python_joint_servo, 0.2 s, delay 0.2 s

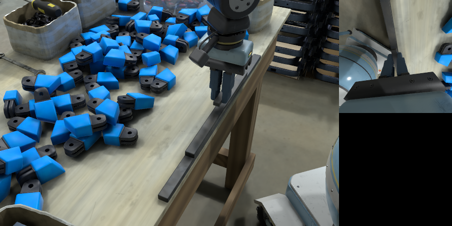R joints -89 31 3 121 -3 28 139, 145 540 59, 0 0 -100, 70 71 0, 13. Camera -424 818 541, 73 -21 -65, -30 -95 -2
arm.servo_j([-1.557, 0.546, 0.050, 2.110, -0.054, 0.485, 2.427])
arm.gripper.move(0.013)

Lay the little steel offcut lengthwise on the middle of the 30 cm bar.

arm.servo_j([-1.559, 0.553, 0.047, 2.111, -0.050, 0.478, 2.425])
arm.gripper.move(0.000)
